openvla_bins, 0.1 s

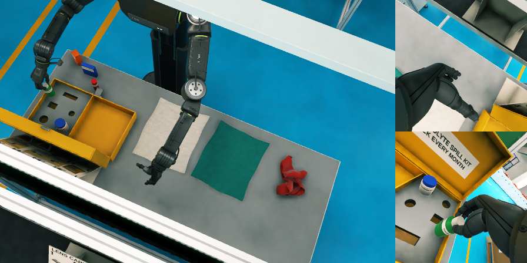R -737 -226 1894, -6 37 93, -48 81 -35, 16, tips 13 25 105, 21 53 105, 5 54 106, -8 36 47, -18 35 43. L -236 184 1688, -76 -3 64, -33 -84 -44, 81, tips 13 10 103, 18 -89 104, 3 -90 105, -11 -90 102, -24 -88 86. Base. Camera 1894, 6 -37 -93

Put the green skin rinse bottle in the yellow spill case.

125 141 124 128 128 127 4 128 128 128 128 128 128 128 128 128 128 128 128 128 128 128 128 128 128 128 128 128 255 128 128 128 128 128 128 128 128 128 128 128 128 128 128 128 128 128 128
